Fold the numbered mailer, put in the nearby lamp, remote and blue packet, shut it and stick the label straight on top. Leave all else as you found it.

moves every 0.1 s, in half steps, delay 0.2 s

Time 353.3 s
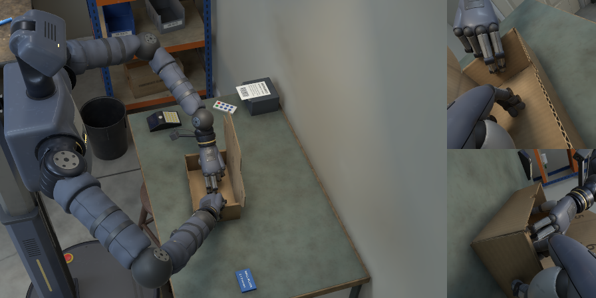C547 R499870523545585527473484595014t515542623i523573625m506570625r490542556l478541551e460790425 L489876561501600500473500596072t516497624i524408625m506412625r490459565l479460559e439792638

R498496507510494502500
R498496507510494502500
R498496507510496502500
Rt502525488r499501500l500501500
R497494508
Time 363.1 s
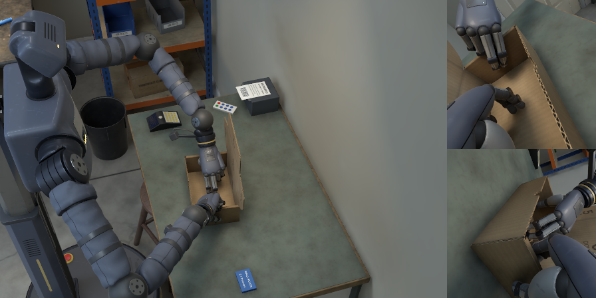C547 R497869521549586513482496598013t514540624i523568624m506568625r490543557l478542551e445811423 L489876561501600499473501596080t514501624i524406625m506406625r490459565l479460559e438793638

R505456506495502521500t501463499i500524502m500521501r500499503l500499503
R508442506493502528500t501469500i501526501m500523500r500497504l501499505
R508438503493504534500t500483500i501515500m500514500r500498504l501499504
R504446499495510535500i500504499m500504499l501499504e528474509
R499460493495518532500i500499499r500500502
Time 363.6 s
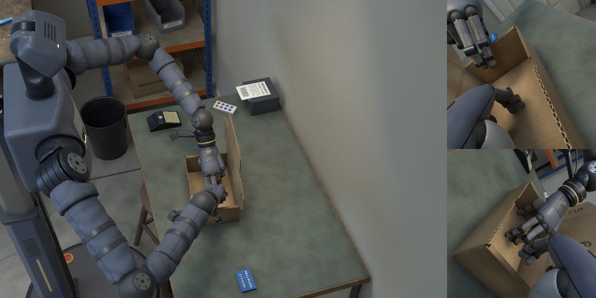C547 R497857521530595508484497599082t515501624i524601626m507595626r490540562l478540557e452806425 L489876561501600499473501596080t514501624i524406625m506405625r490459565l479460559e438793638

R496474490496522528500i500499499m500498500r500500502l500500502
R495480488496524525500i500497498
R496482487495524524500r500501502
R499486490495520521500
R500494494498512513500
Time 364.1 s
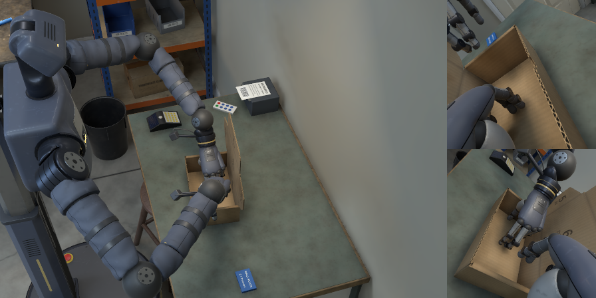C547 R495849518506600501504499600078t515500625i523592626m507593626r490540565l478539560e454802425 L489876561501600499473501596080t514501624i524406625m506405625r490459565l479460559e438793638

hold
hold
hold
R499498490503512506500 L497492508t501498501m500501501
R494492479504524510500 L497456508t501502501i500497501m500497501
R490488471504532513500 L501416501t500507500i500493500m500494500r500500501
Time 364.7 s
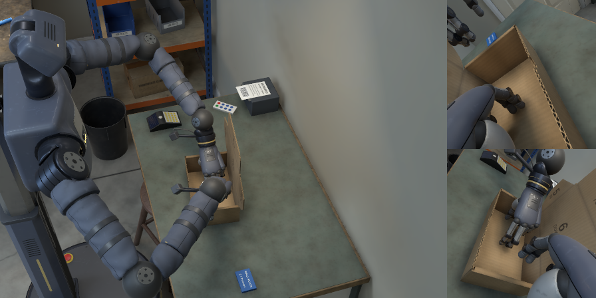C547 R494848517500600501511499599078t515500625i523593625m507593626r490540566l478539560e453801424 L489876561501600500473501596080t514501624i524406625m506405625r490459565l479460559e438792639

R486484467505534514500 L494398503t500508499i500495500m500492500l500501501e496432525
R483484464508536514500 L481410526i500495500
R483486464505536514500 L467432553
R486486467505536514500 L456464576499498501500
R487488468505536514500 L447490590e423492567
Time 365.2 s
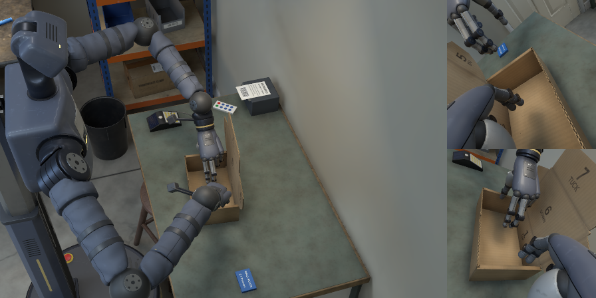C547 R490844508489599508541497591078t515500625i523593625m507593626r490540566l478539560e445794414 L486855565501600500473500596094t515508624i524398625m506398625r490459566l478461560e433778648

R485488470507532513500 L444502593e416498562
R488488473505526512500 L446502592e413498556
R492494483503516506500 L444504590500500500500e412498549
L446502592e409496544
L447502593
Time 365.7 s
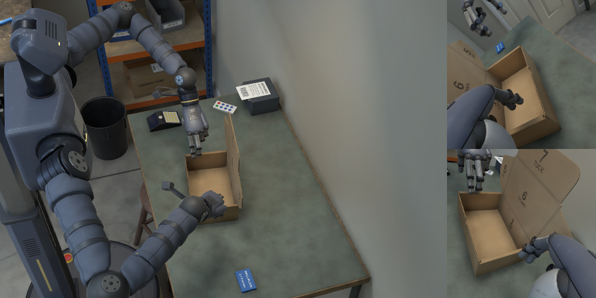C547 R486841501481597517565500576078t515500625i523593625m507593626r490540566l478539560e437785408 L472852589501600499472501596096t515509624i524398625m506398625r490459566l478461560e411777665

R501502501 L446502594
L444502593499498501500
L444500590
L444502590
L447502590
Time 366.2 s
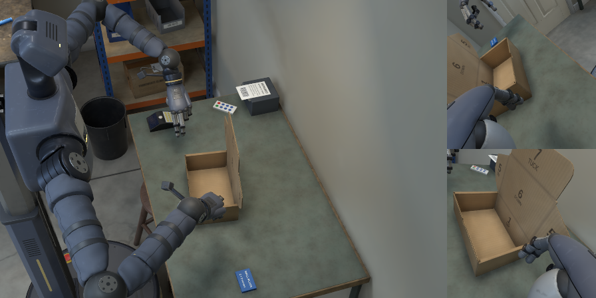C547 R487840501481597517566499575078t515500625i523593625m507593626r490540566l478539560e437785408 L458853614501600498471502596096t515509624i524398625m506398625r490459566l478461560e385777672

L452502583
L461500569
L476502542
hold
hold
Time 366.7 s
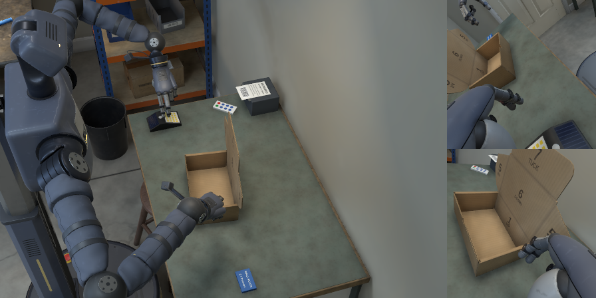C547 R486840501481597517566499576078t515500625i523593625m507593626r490540566l478539560e437785408 L445853635501600498471502596096t515509624i524398625m506398625r490459566l478461560e370775673

hold
hold
hold
R496498498 L496498498
R496498498
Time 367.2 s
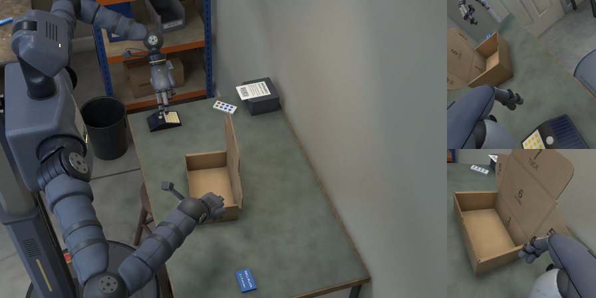C547 R486840501481597517566500576078t515500625i523593625m507593626r490540566l478539560e437785408 L445853636501600499471502596096t515509624i524398625m506398625r490459566l478461560e370775673

L499498499
hold
hold
L500528500i500501500m500501500
L501556499e524504502
L500572497
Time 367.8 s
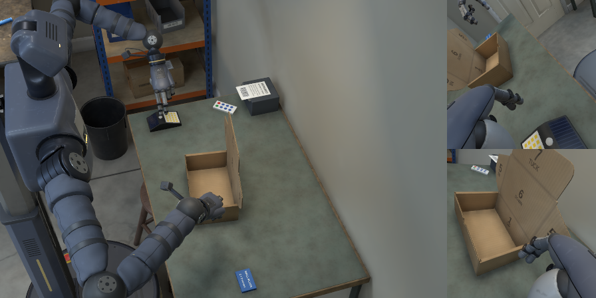C547 R486840501481597517566499576078t515500625i523593625m507593626r490540566l478539560e436784407 L445853636501600499471502596096t515509624i524398625m506398625r490459566l478461560e370776673

L501570499
L499564499
L500550500
L500538500
L500528500
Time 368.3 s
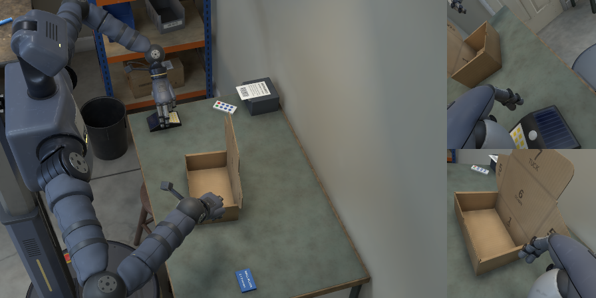C547 R486840501481597517566500575078t515500625i523593625m507593626r490540566l478539560e436784407 L445870635500600498471502596095t515509624i524399625m506398625r490459566l478461560e378779673

L500516500
hold
hold
hold
hold
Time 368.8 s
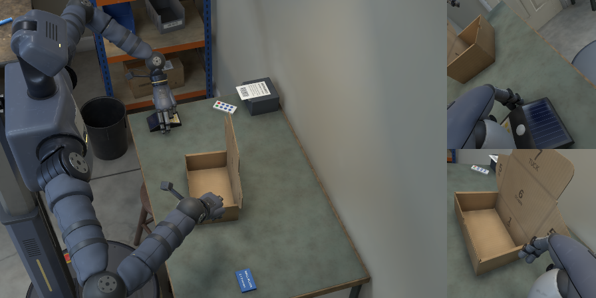C547 R486840501481597517566500576078t515500625i523593625m507593626r490540566l478539560e436784407 L445876635501600499471502596095t515509624i524399625m506398625r490459566l478461560e379781673

Lt500493501i500505500m500504500
Lt500486501i500512500m500512500
Lt500487500i500512500
Lt500489500i500511500m500512500
Lt500503500i500511500m500512500
Lt500497500i500501500m500501500
Lt501487500i499501500m500500499r500500497l501499498
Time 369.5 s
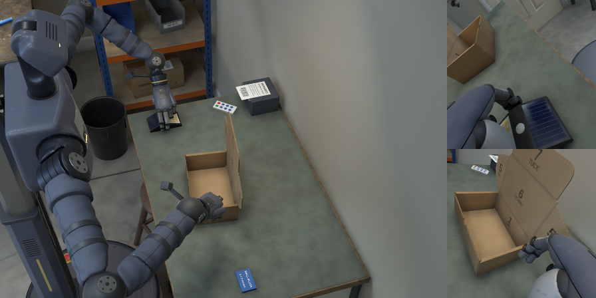C547 R486840501481597517566500576078t515500625i523593625m507593626r490540566l478539560e436784407 L445876635501600499471502596067t515495624i524413626m506412626r490459566l478461560e379781673

Lt501476499i499502500m500500499
Lt501481499i499506500m500505499r500500497l501499497
Li499511500m500510499r500500497
Li499512500m500511499l500500498
Lr500500497l500500498
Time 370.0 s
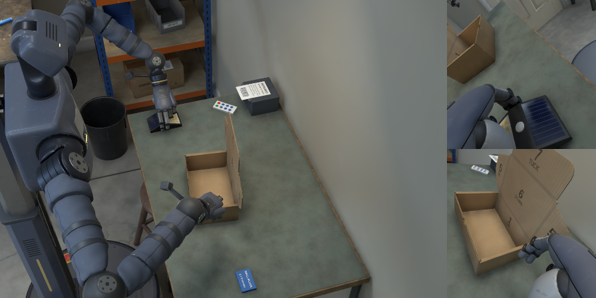C547 R486840501481597517566500576078t515500625i523593625m507593626r490540566l478539560e436784407 L445876635501600499471501596065t515492625i524412625m506412625r490459562l479460556e379781673

Lt500483499m500509499r500500497l500500498
L500494500
L500468500i500510500r500499497l500499498
L501436499
L501406499
L502396493500498500500t501482499r499499498l500499498
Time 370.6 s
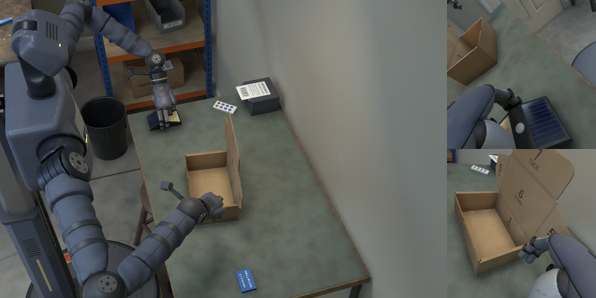C547 R486840501481597517566500576078t515500625i523593625m507593626r490540566l478539560e436784407 L445869635501600499471502596065t515493625i524413626m506413625r490459558l479459553e376779673

L514408474500486500500
L529434451500474500500
R500500500 L540464438500466500500
L545488431499462501500e535494503
L542500428499460501500
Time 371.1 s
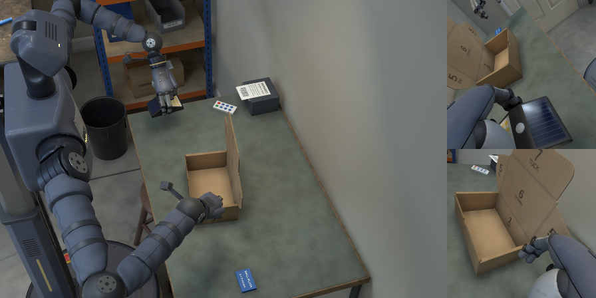C547 R486840501481597517566500576078t515500625i523593625m507593626r490540566l479539560e436784407 L450849627501600499456501590065t515493625i524413626m507413625r490458556l478458551e372775673

L542500428500458500500
L541500426499458499500
L542500425499460499500
L541500426500460500500
L542500428500460500500
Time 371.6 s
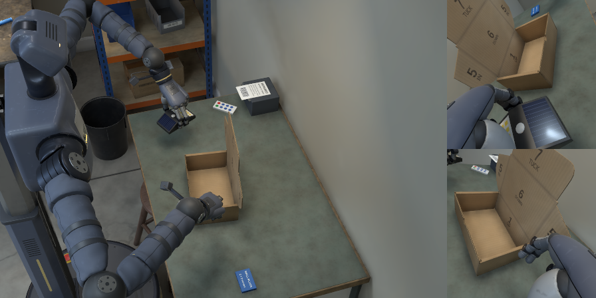C547 R486840501481597517566500576078t515500625i523593625m507593626r490540566l478539560e436784407 L461849607501600499426501568065t515493625i524413626m507413625r490458556l478458551e386775672

L544500429499460499500
L545500428499458499500
L545498428499458499500t502482499r500499500e592538458
L544498429500458500500e595534450
L544500429500460500500e596534438
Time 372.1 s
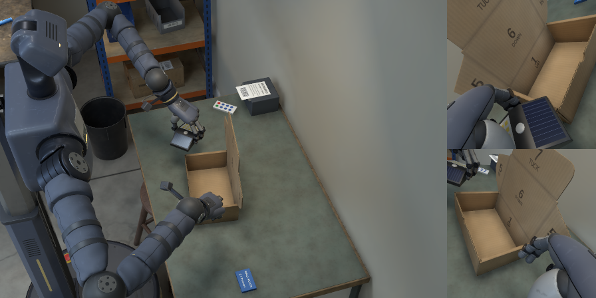C547 R486840501481597517566500576078t515500625i523593625m507593626r490540566l478539560e436784407 L473849588501600499407501537065t515493625i524413626m507413625r490458556l478458551e409784665

L545500428501460499500e593534430
L542500428501460499500e589532420
L541500429499460499500e581530414
L538500435499464499500e568526417
L533498445500470500500e555518424
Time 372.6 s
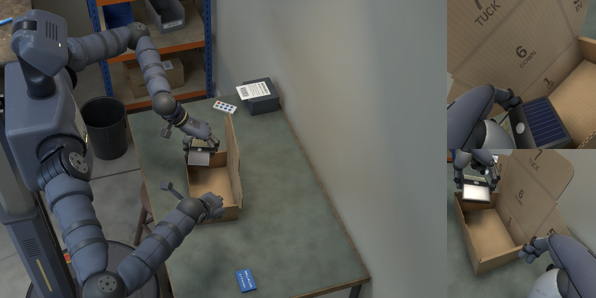C547 R486840501481597517566500576078t515500625i523593625m507593626r490540566l478539560e436784407 L485850568501600500400501500065t516493625i524413626m507413625r490457556l478458551e433792645

L518498467500482500500
hold
hold
hold
hold
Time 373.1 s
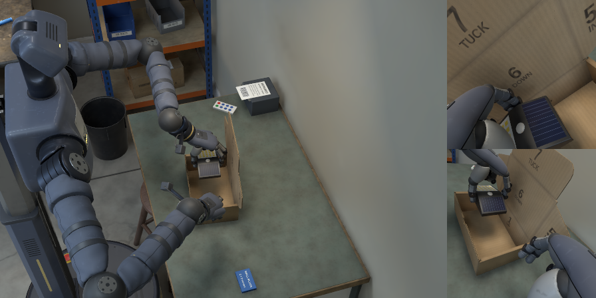C547 R486840501481597517566499576078t515500625i523593625m507593626r490540566l478539560e436784407 L489850561501600500401501485065t516493625i524413626m507413625r490457556l478458551e440795635

hold
L500528500
L500558500
L499574501
L500574500501498499500e493534487
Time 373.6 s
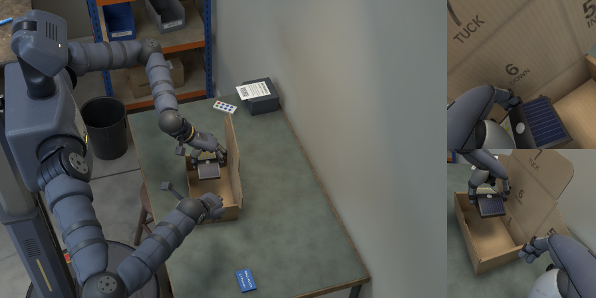C547 R486840501481597517566499576078t515500625i523593625m507593626r490540566l478539560e436784407 L489856561501600500401501486065t516493625i524413626m507413625r490457556l478458551e439798634

L500568500e495528488
L500556500500500500500e495522491
L499542501
L499530501
L500516500
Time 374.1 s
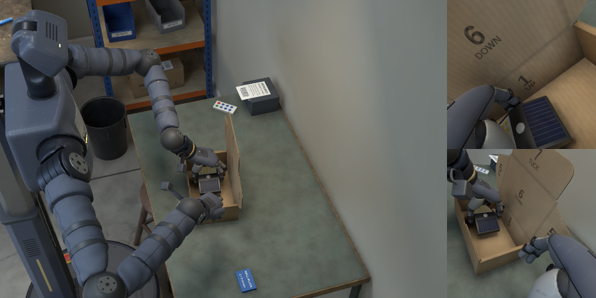C547 R486840501481597517566500575078t515500625i523593625m507593626r490540566l478539560e436784407 L489872561501600500401501485065t516493625i524413626m507413625r490457556l478458551e437806632

hold
L499500499
hold
hold
hold
Lt500491500i499505500m500504500
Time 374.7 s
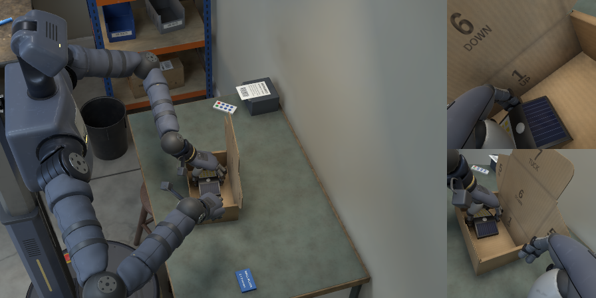C547 R486840501481597517566500576078t515500625i523593625m507593626r490540566l478539560e436784407 L489875561501600500401501485065t516493625i524413626m507413625r490457556l478458551e437807631

Lt501500500i500501500m500501500
Lt500501500i500498500m500498500
Lt500502500i500497500m500497500
Lt500503500i500496500m500496500
Lt500507500i500493500m500493500r500501502l500501501
Lt499506500i500495500r500503503l500501503
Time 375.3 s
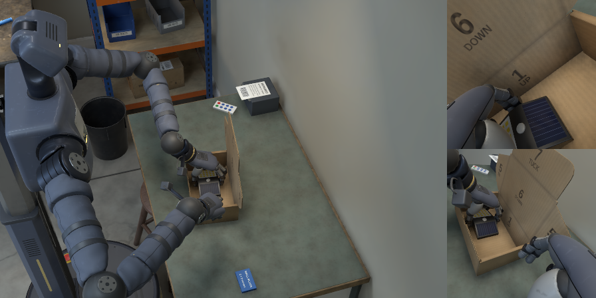C547 R486840501481597517566500576078t515500625i523593625m507593626r490540566l478539560e436784407 L489875561501600500401502485070t516496625i524410626m507410625r490457556l478458551e437807631

Lr500502506l500501503
Lr500501504l501501506
Lr500500503
L500482500r500500502l501501504
L500450500r500500502
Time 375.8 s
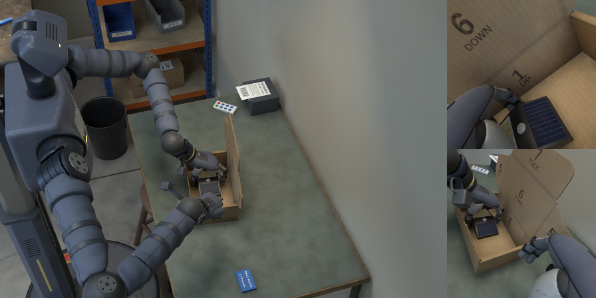C547 R486840501481597517566500576078t515500625i523593625m507593626r490540566l479539560e436784407 L489875561501600500401501485083t515502625i524405626m507404625r490460562l478460556e437807631

L500420503r500500502e511462515
L498404510500496500500r500500502l500500501e512450519
L492416532500490500500r500500502e498458530
L484444565500480500500e477470546
L477470590500474500500r500500501e461480558
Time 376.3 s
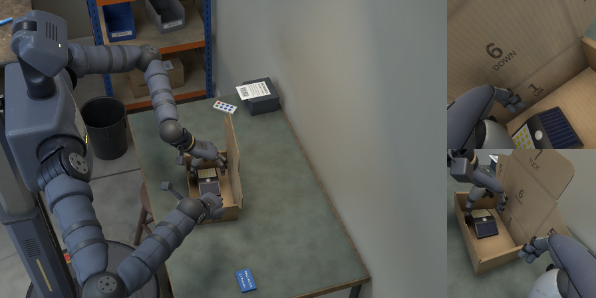C547 R486840501481597517566500576078t515500625i523593625m507593626r490540566l478539560e436784407 L489857562502600500401502483083t515502625i524405626m507404625r490460565l479461559e438798636

L474488601500470500500e451488559
L475496602500468500500e447490558
L478498603501468501500
L487498603501468501500
L496500605501468501500
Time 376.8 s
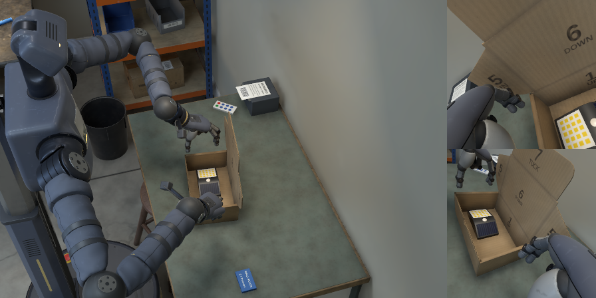C547 R486840501481597517566499576078t515500625i523593625m507593626r490540566l478539560e436784407 L483851587502600501409502459083t515502625i524405626m507404625r490460566l479461560e425794652

L508500605500470500500e453484535
L516502605500470500500e461484528
L525500603501470499500e471484522
L532502599501470499500
L541502596501472499500
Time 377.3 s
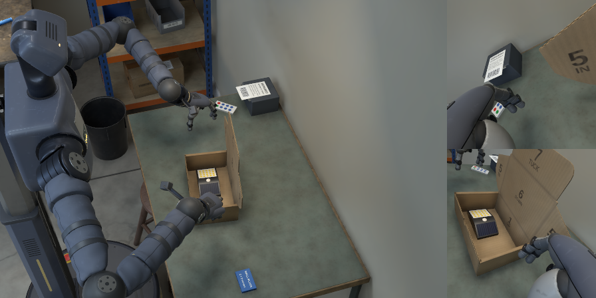C547 R486840501481597517566499575078t515500625i523593625m507593626r490540566l479539560e436784407 L484851615501600501425502434083t515502625i524405626m507404625r490460566l479461560e414791661

L545504595500474500500
L548502595500474500500
L548502592500472500500e517494492
L547502585501474499500e523494489
L543502578501478499500
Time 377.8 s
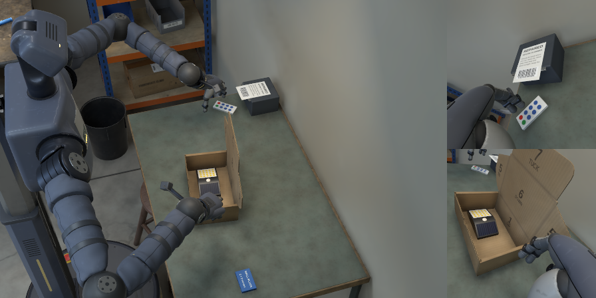C547 R486840501481597517566499575078t515500625i523593625m507593626r490540566l478539560e436784407 L496852641501600501444502417083t515502625i524405626m507404625r490460566l479461560e414789661

L529502558501484499500
L513500526
hold
hold
hold
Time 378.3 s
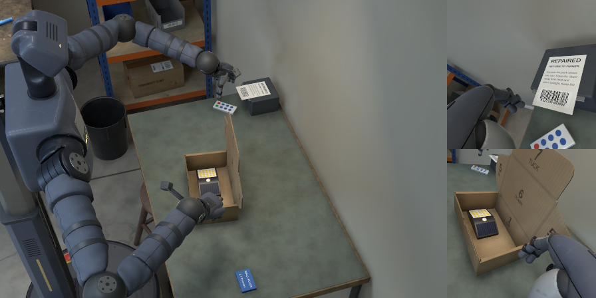C547 R486840501481597517566500575078t515500625i523593625m507593626r490540566l478539560e436784407 L504853655501600502457502410083t515502625i524405626m507404625r490460566l479461560e417789659

L500530500t500496500i500504500m500505500
L501562501500498500500
L500578500t500496500i500504500m500505500
L501576499t500496500i500504500m500505500e509528483
L500568500t500496500i500504500
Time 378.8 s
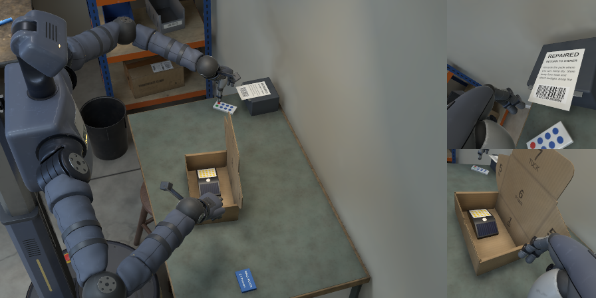C547 R486840501481597517566499575078t515500625i523593625m507593626r490540566l478539560e436784407 L504861655501600502457502410075t515499625i524408626m507408625r490460566l479461560e418794657

L500556500t500496500
L500544500t500494500i499503500m500503500r500500499l500500499
L500532500t500499500i500501500m500501500r500500501l501500500
L500516500t500495500i500503500m500503500r500500499l500500499
L497512500t501501500i500499500m500499500r500500501l500500501
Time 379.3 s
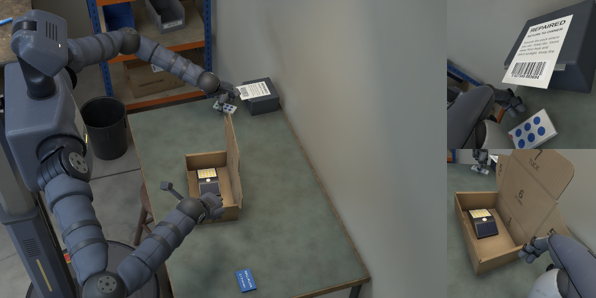C547 R486840501481597517566499576078t515500625i523593625m507593626r490540566l478539560e436784407 L504876655501600502457502410064t515493625i524413626m507413625r490460565l479461559e420800653

L499512501501500501500
L499512501
Lt500496500i500504500m500505500
Lt500488500i500511500m500512500
Lt500487500i500511500m500512500l500500499
